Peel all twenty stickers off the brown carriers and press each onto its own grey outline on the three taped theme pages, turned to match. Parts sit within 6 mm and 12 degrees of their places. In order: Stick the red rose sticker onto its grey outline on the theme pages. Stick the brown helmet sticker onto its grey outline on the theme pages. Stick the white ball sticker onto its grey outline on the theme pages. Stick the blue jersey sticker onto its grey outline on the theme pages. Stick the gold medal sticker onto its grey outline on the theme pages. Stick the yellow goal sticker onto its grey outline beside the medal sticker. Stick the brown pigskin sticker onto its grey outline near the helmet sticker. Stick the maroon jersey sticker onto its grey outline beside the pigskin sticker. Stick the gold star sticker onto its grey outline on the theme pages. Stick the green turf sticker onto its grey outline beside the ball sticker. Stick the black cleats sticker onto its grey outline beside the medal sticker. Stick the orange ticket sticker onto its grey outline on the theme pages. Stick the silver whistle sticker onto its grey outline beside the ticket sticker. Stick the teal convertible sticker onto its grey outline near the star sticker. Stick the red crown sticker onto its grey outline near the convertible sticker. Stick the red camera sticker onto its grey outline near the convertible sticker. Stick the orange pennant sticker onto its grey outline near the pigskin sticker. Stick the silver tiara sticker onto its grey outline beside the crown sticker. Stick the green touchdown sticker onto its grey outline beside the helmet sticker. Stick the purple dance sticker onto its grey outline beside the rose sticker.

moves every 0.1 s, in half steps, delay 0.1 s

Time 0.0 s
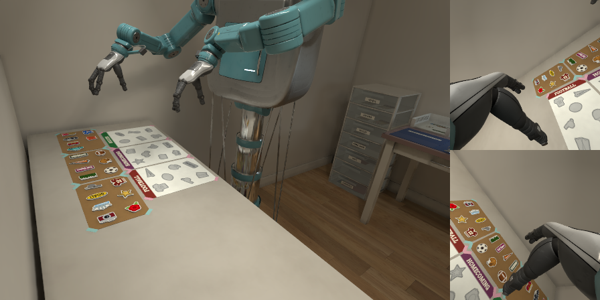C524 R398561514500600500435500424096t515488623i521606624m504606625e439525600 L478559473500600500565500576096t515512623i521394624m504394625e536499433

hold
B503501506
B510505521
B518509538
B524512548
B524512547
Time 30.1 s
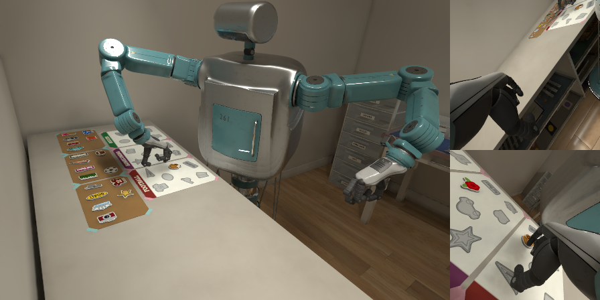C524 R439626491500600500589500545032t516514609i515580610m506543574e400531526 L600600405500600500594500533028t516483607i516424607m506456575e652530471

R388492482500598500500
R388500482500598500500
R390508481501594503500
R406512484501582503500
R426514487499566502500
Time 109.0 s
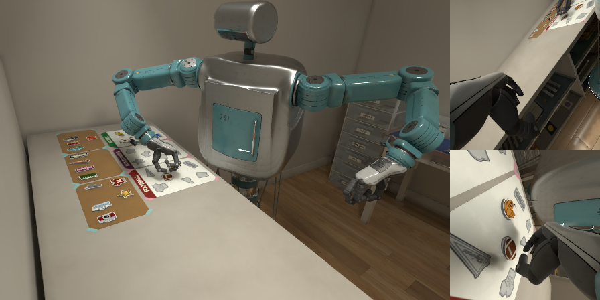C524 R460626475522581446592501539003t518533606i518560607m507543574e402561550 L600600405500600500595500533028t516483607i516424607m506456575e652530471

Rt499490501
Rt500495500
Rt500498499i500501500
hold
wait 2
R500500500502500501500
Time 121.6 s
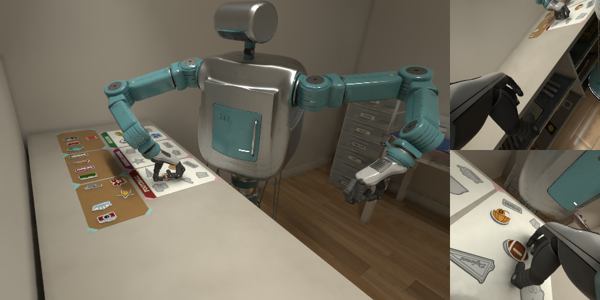C524 R460634475500600500593500537025t517519606i516575608m507544574e404568521 L600600405500600500595500533028t516483607i516424607m506456575e652530471

R500502500t500502500i500497500
Rt501508500i501492500
Rt501511500i501488500
Ri502488500
Rt500499499i501497499
Rt500501498i501497497m500500498
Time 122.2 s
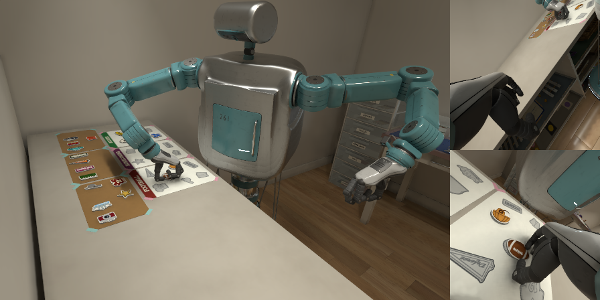C524 R460634475500600500593500537014t517525607i518565608m507544574e404568521 L600600405500600500594500533028t516483607i516424607m506456575e652530471

Rt500498498i500501498m500500497
Rt500503499i500497499
R497500503i500498501
R499498504i500497500m500500499
R499496502498500499500t501502500i500496500m500500499
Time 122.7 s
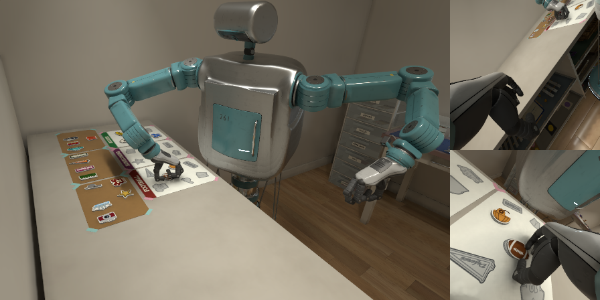C524 R459634475500600500593500537014t516525606i518565607m507544571e404568521 L600600405500600500595500533028t516483607i516424607m506456575e652530471

R499496504485500495500t501503499
R498498506470500488500t502504499i501495499m500500499
R497498508463500485500t501505498i501494498
R497498508461498484500t501505498i501493498m500500499
R499498510459498484500t501506498i501492497
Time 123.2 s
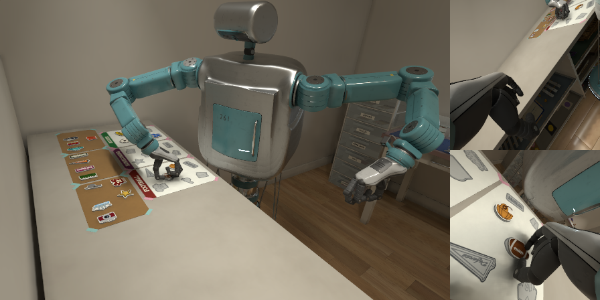C524 R459633474508597478593500537011t517528606i518563608m507544570e402567531 L600600405500600500594500533028t516483607i516424607m506456575e652530471

R499500510459500484500t502506498
R496500511461500484500t502507497i501492497
R494500511465500486500t502508497i501492497m500500499
R495502509478500490500t503508496i502491496
R497504509491500497500t502506498i501493498
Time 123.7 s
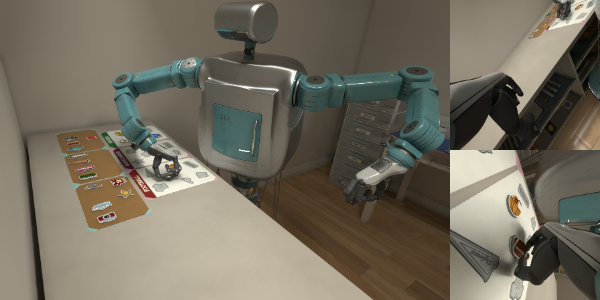C524 R460632474521583448593500537005t517531606i518559607m507544569e403565548 L600600404500600500594500533028t516483607i516424607m506456575e652530471

Rt501505499i501495499
Rt500505499m500500499
Rt500507498i501493497m500501498
Rt501506498i501493497m500500497
Rt501503499i501495498m500500497
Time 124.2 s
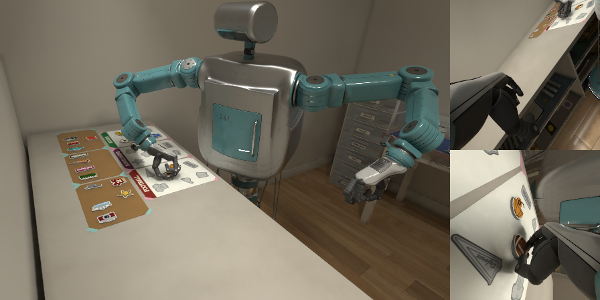C524 R459632475522581446593500537001t518534606i519556607m507544567e403565550 L600600405500600500595500533028t516483607i516424607m506456575e652530471

R501498498t500502499i500496499m500500497
R500496500t500501499i501497499m500501499
R500496500m500500501
R500496500i501497498m500500503
R500496500
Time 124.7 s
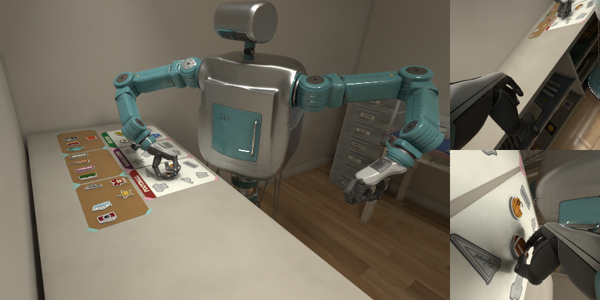C524 R460631475522581446593500537002t519533607i519557609m507544565e403564550 L600600405500600500594500533028t516483607i516424607m506456575e652530471

R500496500t500501499
Rm500500502
R500496500t499500499
R500494500
R500494500
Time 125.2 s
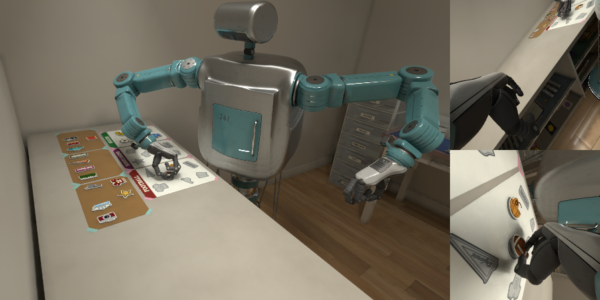C524 R460630475522581446593500537003t518533606i519558608m507544568e403564550 L600600405500600500594500533028t516483607i516424607m506456575e652530471

R500494500t500502499
R500494500i500496498
R500494500m500500499
R500494500
hold
